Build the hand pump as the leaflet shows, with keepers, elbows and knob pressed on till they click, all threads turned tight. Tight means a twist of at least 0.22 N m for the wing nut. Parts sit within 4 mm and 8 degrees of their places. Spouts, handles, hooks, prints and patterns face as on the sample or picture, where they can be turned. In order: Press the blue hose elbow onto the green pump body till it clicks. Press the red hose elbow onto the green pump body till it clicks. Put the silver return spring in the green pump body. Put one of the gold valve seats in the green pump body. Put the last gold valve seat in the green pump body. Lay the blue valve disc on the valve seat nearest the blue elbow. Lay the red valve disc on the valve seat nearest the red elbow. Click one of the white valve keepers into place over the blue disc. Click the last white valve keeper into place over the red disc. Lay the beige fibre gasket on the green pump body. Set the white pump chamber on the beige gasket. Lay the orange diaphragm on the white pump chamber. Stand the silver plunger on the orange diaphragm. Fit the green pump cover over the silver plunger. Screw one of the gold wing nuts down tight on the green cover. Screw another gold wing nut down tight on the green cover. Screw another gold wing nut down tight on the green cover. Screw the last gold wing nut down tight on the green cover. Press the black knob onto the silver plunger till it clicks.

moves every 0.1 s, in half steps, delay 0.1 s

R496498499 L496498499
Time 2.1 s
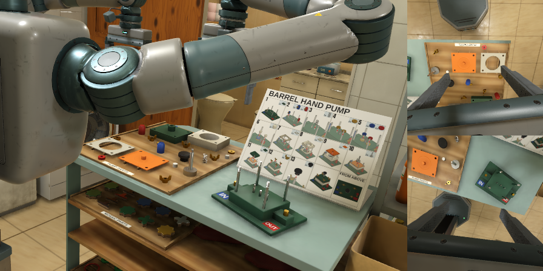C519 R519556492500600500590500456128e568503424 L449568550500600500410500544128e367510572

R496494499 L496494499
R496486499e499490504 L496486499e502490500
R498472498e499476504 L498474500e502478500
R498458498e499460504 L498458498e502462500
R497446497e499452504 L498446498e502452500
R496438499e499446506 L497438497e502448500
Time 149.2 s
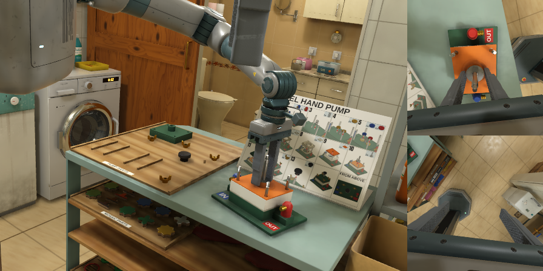C519 R510511348500600500494500400128e467457276 L553611491500600500428500431054e504517555

hold
L498488502
L497474503
L495448511
L489422522
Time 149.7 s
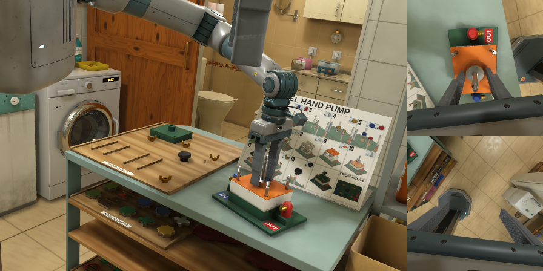C519 R510511348500600500494500400128e467457276 L553610491499600500428499430054e504516555

L479412549500498500540
L465424580502498500540
L454452613502496500540e426460573
L445486633500494500524e409472578
L443508645500494500500
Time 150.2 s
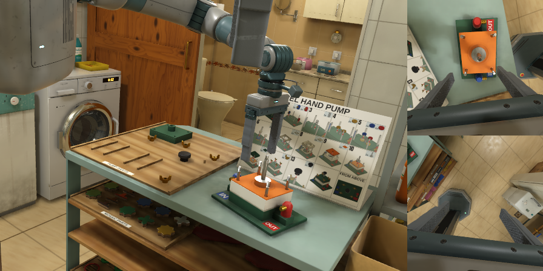C519 R510511348500600500494500400128e467457276 L549595502500600500429500430112e496508566

L442522649500494500500
L442524649500494500500
L440526646500494500500
L440524646500494500500
L440524646502494500500
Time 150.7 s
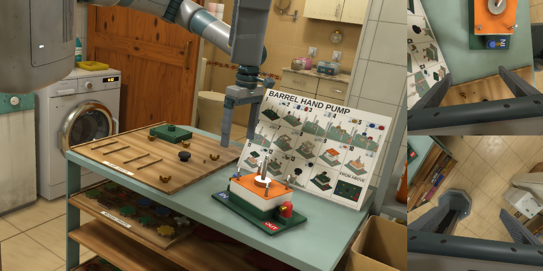C519 R510511348500600500494500400128e467457276 L537599534500600500432500426118e472504582

L440524646502494500500
L438524646502494500500
L435524643500494500500
L427524639500494500500
L418524635500494500500
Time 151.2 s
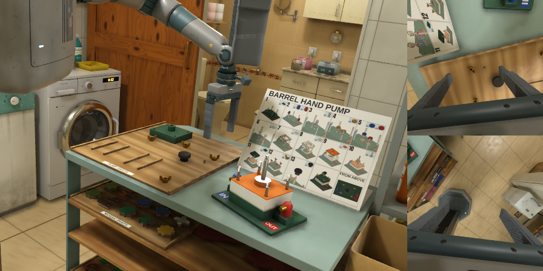C519 R510511348500600500494500400128e467457276 L525605565500600500435500424118e452501589

L411524632502494500500
L404524626502494500500
L399522621502494498500
L394522615500494498500
Re502500500 L392522615500494498500e442482503
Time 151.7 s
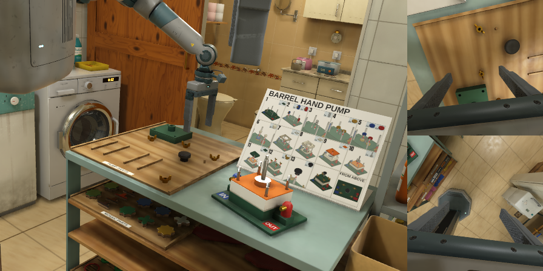C519 R510511348500600500494500400128e467457276 L506611593499600500439499421118e436495592

L396522608500494500500
L409522594502494500500
L431524570
L455530545
L479526522
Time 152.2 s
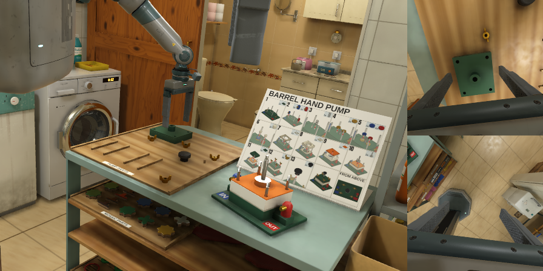C519 R510511348500600500494500400128e467457276 L486616615500600500442500418118e427492593

hold
hold
L497498497500498500500
hold
hold
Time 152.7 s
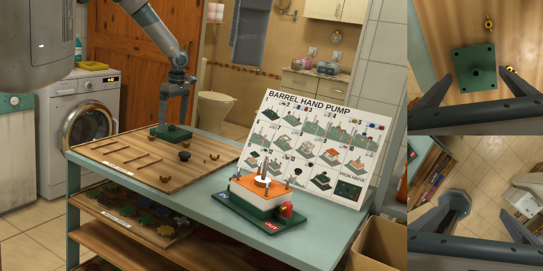C519 R510511348500600500494500400128e467457276 L484620618499600500442500418118e428493593

hold
hold
L500498498
L501498496
hold
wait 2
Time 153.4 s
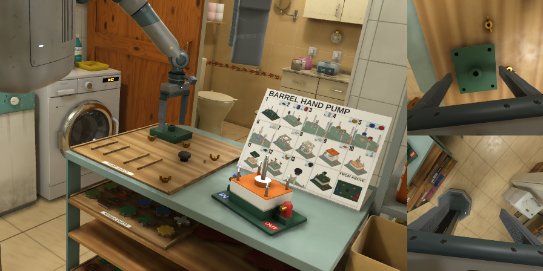C519 R510511348500600500494500400128e467457276 L484620618499600500443500418118e428493593

L497514495
L497530495500502498500
L497542495
L497540497
L496526499
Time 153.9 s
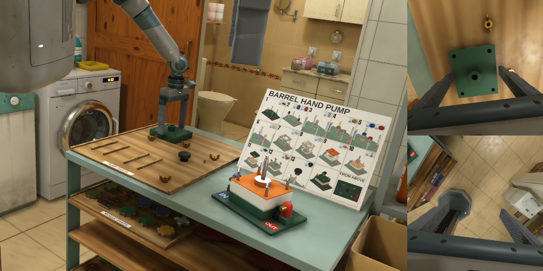C519 R510511348500600500494500400128e467457276 L484625618500600500442500418118e431495592

L497512497500500500484
hold
hold
hold
L498494498
L500480498
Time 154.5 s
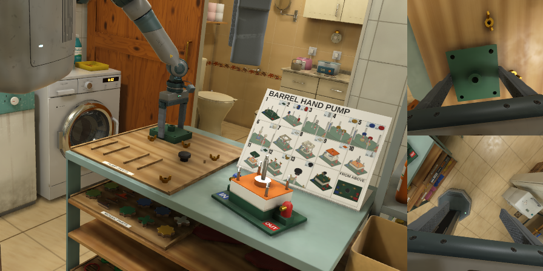C519 R510511348500600500494500400128e467457276 L483628617500600500442500418110e433496592

L503462495500500500490
L517434479500502500500
L534416458
L563416430500506500500
L583430406500506500500
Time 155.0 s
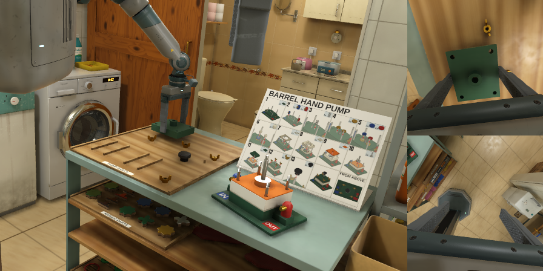C519 R510511348500600500494500400128e467457276 L486620615500600500442500419110e428493593

L601446390500508500500
L606454385500508500500
L605456380500510500500
L599456379500508498500
L593454371498508498500
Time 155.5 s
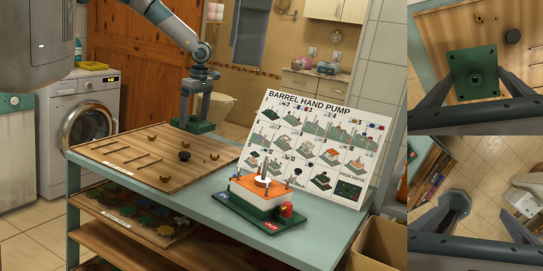C519 R510511348500600500494500400128e467457276 L506608593499600501437500422110e435494592

L585454368498508498500
L576454361498510500500
L571454358500510500500e586520483
L564456354500508500500e591516478
L558456353500508500500e594510474
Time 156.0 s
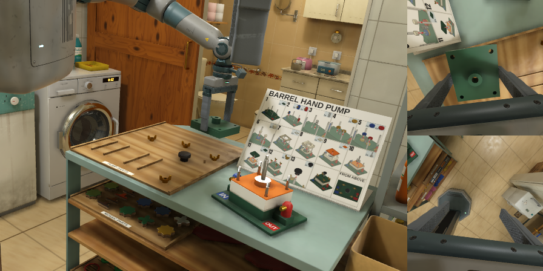C519 R510511348500600500494500400128e467457276 L524599565500600500432500426110e449499590

L554456352498508500500e600512467
L552456352498510500500e605512460
L554454350498508500500e611510453
L554454350500508500500
L554456350500508500500
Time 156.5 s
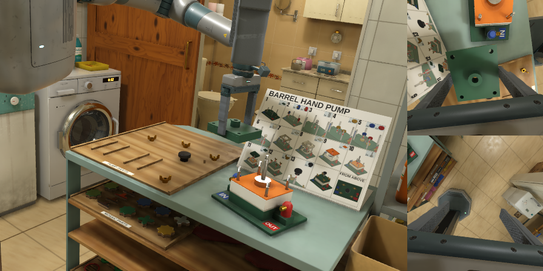C519 R510511348500600500494500400128e467457276 L537591534500600500428500431110e470502583

L554456352500510500500
L553456354
L550460362498508498500
L541478380498506498500e591502422
L531496407500506498500e573504432
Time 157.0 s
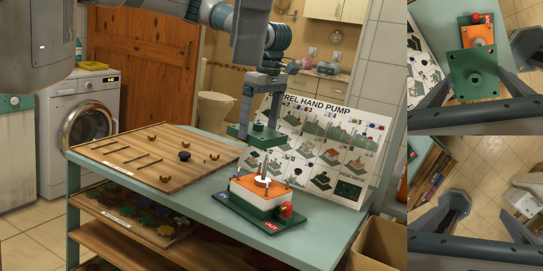C519 R510511348500600500494500400128e467457276 L548583503499600500424500435110e495503568

L520518441500504500500e548512451
L509530469e525518473
L500526490e508514490
hold
hold
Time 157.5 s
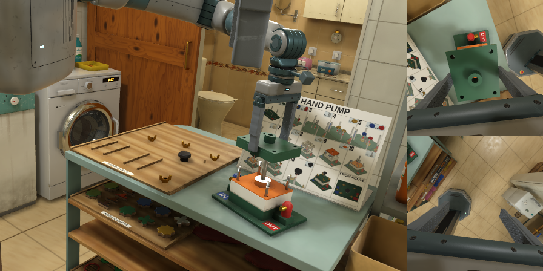C519 R510511348500600500494500400128e467457276 L553586490500600500422500437110e504506558

L498494500
hold
hold
L500502500
L500508502
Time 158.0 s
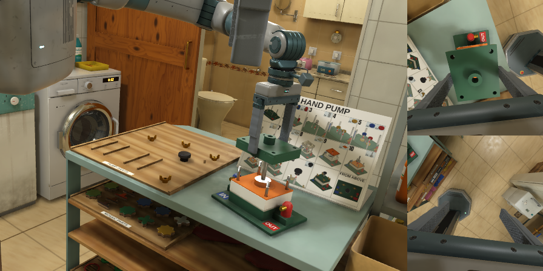C519 R510511348500600500494500400128e467457276 L553586490500600500422500437110e504506558

L500516502
L498520502
L498524502
L498528502
L498530502
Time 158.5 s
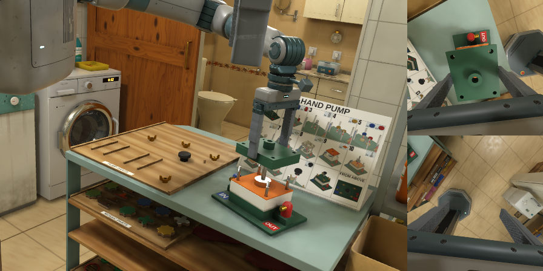C519 R510511348500600500494500400128e467457276 L553590490500600500422500437110e504508558

L498532500
L496532499
L496530499
L496530501
L498530502
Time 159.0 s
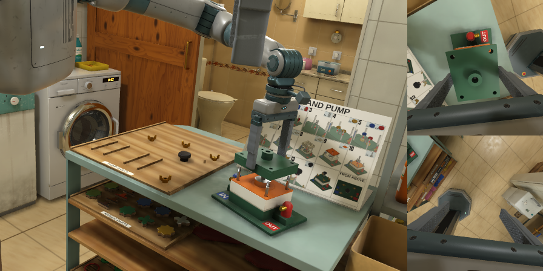C519 R510511348500600500494500400128e467457276 L554598490500600500422500437110e504511557

L498532500
L498532500
L498532500
L498530500
L498524500
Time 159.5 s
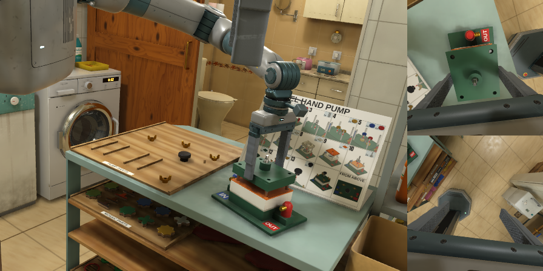C519 R510511348500600500494500400128e467457276 L553606490499600500422500437110e504515556

L498520500
hold
hold
L496498501
hold
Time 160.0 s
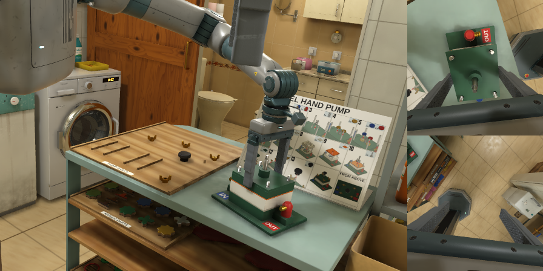C519 R510511348500600500494500400128e467457276 L554610490500600500422500437110e504518555

hold
L498500502500500500510
hold
hold
L498498500
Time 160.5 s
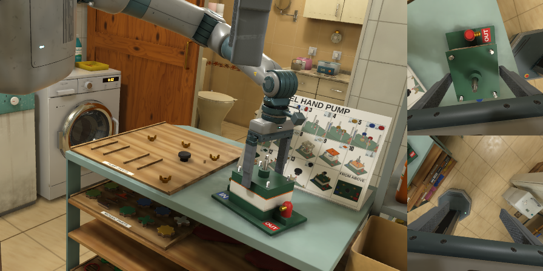C519 R510511348500600500494500400128e467457276 L553610490500600500422500437120e504518555

L498490500
L498474502
L492450506500498500500
L484424515500494500500e494458519
L470414534500484500460
L452422559500474500460
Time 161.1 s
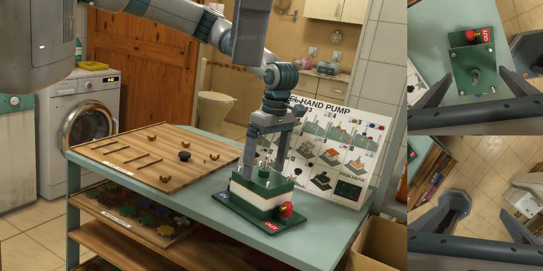C519 R510511348500600500494500400128e467457276 L553604491500600500423500436120e503514557

L432452581500464500460
L421484597500456500460
L415508606500452502460
L412520609500450502486
L412524609500450502500
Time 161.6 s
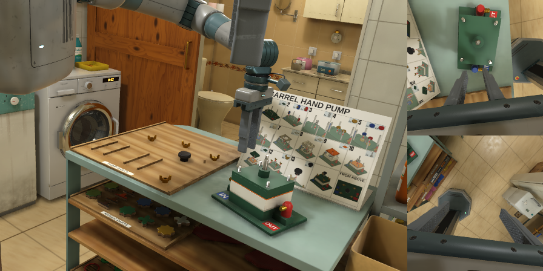C519 R510511348500600500494500400128e467457276 L540595507501600500442500418037e487508572

L410524609502450500500
L412524609502450500500
L410524609500450500500
L410524609500448500500
L412524607500450500500
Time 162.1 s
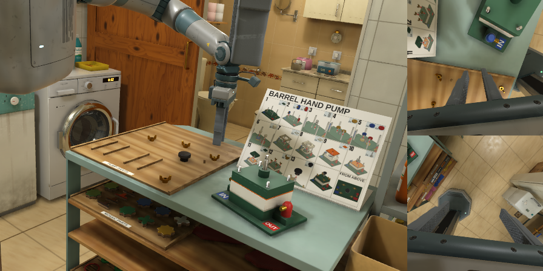C519 R510511348500600500494500400128e467457276 L522600531500600500476500403032e463505586

L412524607500450500500
L412526607500450500500
L412524609500450500500
L412524609502450500500
L412522609502450500500
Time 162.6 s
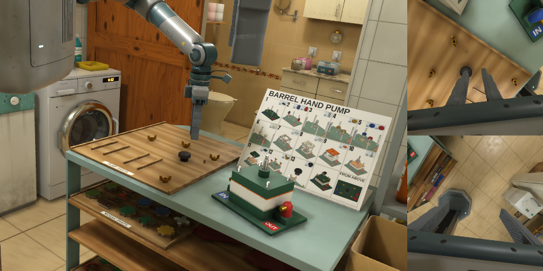C519 R510511348500600500494500400128e467457276 L503606554500600500513500401032e439497592

L410524607500450500500e421466503
L410524607500450500500e426470500
L412524607500450500500e433474497
L412524607502450500500e446476496
L412524607502450500500e452478495
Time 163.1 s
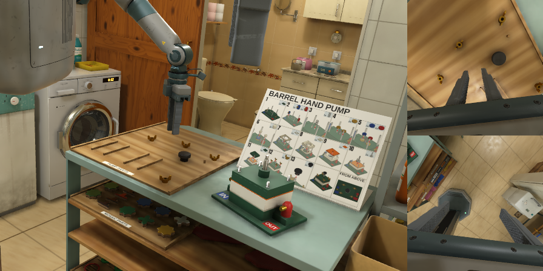C519 R510511348500600500494500400128e467457276 L485612578500600500548500413032e422489592

L418522600500452500500
L427522588500458500500
L444524567500470500500
L464530541502482500500
L483526519
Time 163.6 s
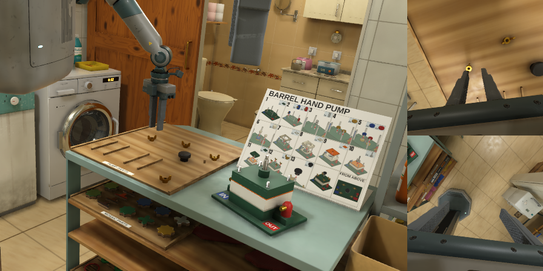C519 R510511348500600500494500400128e467457276 L469617598500600499574500433032e414485592

L493516505502496500500
hold
hold
hold
hold
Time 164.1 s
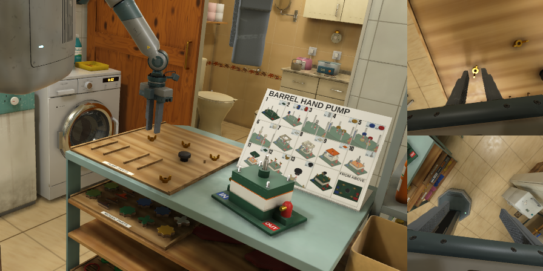C519 R510511348500600500494500400128e467457276 L467621601500600500577500436032e415486592

hold
L498506498500502500500
L497516495500504500500
L497532495
L499540496
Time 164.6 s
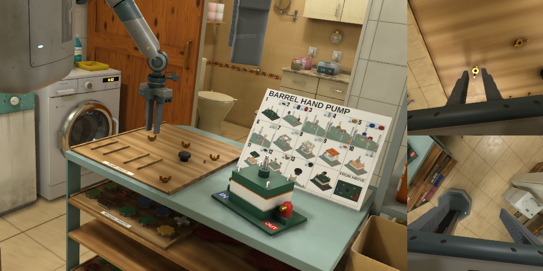C519 R510511348500600500494500400128e467457276 L467622601500600500576500435032e416486592

L498540498
L498530500
L498516498
L497506497500500498468
hold
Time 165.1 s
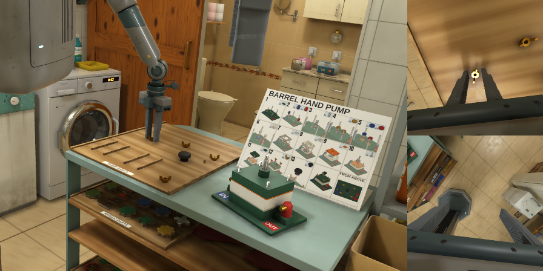C519 R510511348500600500494500400128e467457276 L467629601500600500576500435032e422490592

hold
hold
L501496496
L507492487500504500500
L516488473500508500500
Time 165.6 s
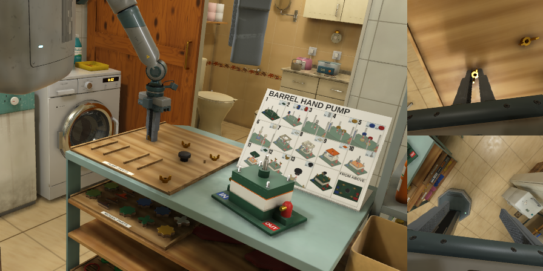C519 R510511348500600500494500400128e467457276 L467630600500600500576500435015e422490592

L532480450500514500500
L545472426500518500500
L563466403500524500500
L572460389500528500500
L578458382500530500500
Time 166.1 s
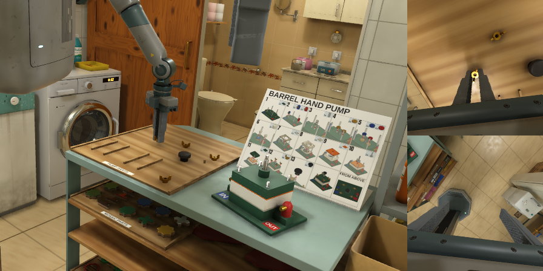C519 R510511348500600500494500400128e467457276 L475625587500600500567500426016e423490592

L576458380500532500500
L576458380500532500500
L576458380500532500500
L578458380498530500500
L576458380498530500500
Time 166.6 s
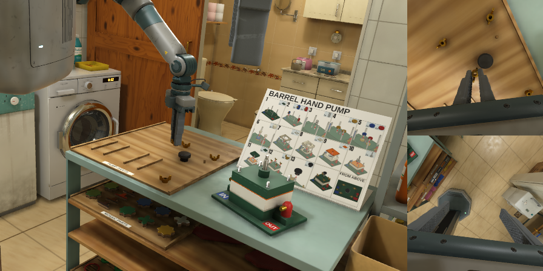C519 R510511348500600500494500400128e467457276 L492616562500600501548501412015e432495592

L576458380500530500500
L577456378500532500500e605532481
L578456380500532500500
L578456380500532500500
L579458378500532500500
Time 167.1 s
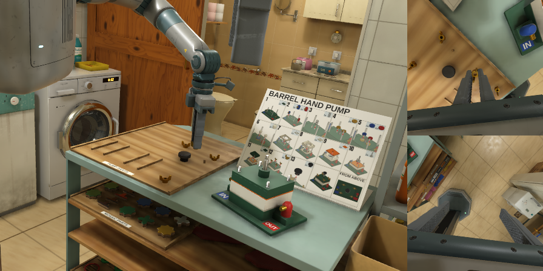C519 R510511348500600500494500400128e467457276 L509608536500600500527500404015e451502589

L577458378498532500500
L576458380498532500500
L576458382498530500500
L573458385500530500500
L572462391500528500500e615502428
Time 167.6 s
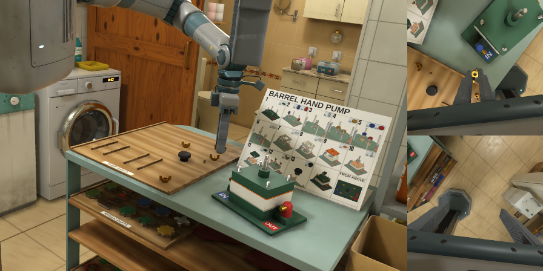C519 R510511348500600500494500400128e467457276 L526599511500600500504500400015e477507579

L560482407500524498500
L545502428500518498500
L526524457500512498500
L513530478
L501524494498502500500
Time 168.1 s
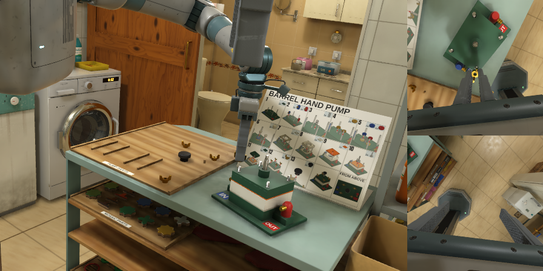C519 R510511348500600500494500400128e467457276 L537598494500600501489501401015e495509566

L498512500
hold
hold
hold
hold
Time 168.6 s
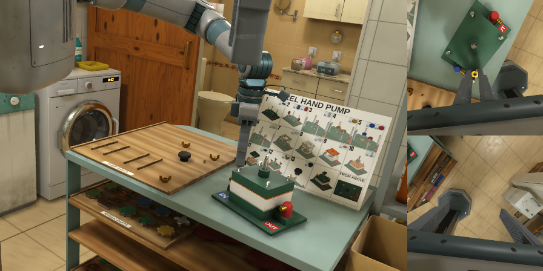C519 R510511348500600500494500400128e467457276 L537601494500600500489500401015e496510565

hold
L498498502
hold
hold
L498496502
L498492502
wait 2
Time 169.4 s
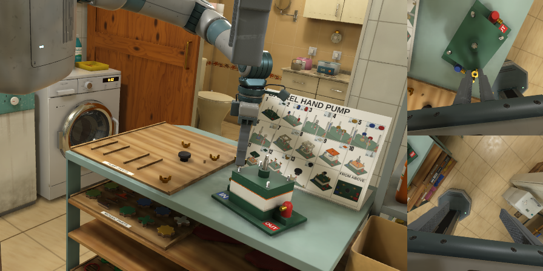C519 R510511348500600500494500400128e467457276 L537600494500600500489500401015e496510565

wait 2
L498500498
L498504498
L498508498
L498512500
L498512500
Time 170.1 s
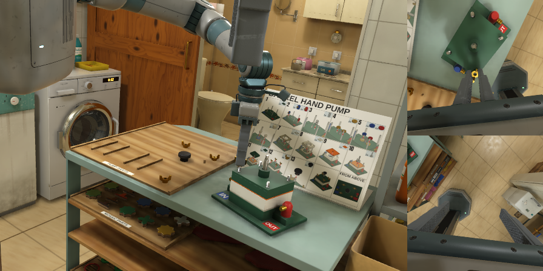C519 R510511348500600500494500400128e467457276 L537601494500600500489500401015e496510565

L498512500
L498512500
L498512502
L498512502
L498498500
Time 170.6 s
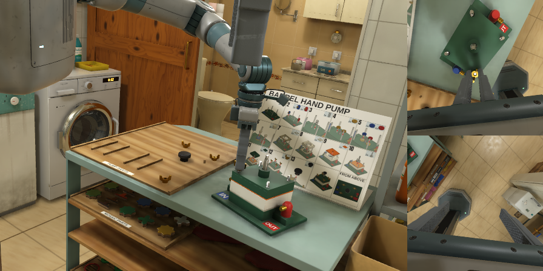C519 R510511348500600500494500400128e467457276 L537604494500600500489500401015e496512565

L498498502
hold
hold
hold
hold
L498500502500546500500
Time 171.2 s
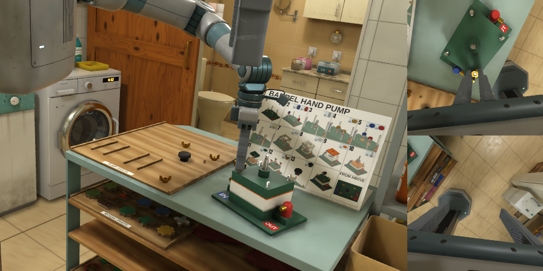C519 R510511348500600500494500400128e467457276 L537604494500600500489500401015e496512565

L498502502502594500500
L498502502502632500500e512484494
L496502501500642500500
L496502501500644500500
L496502499500644500500
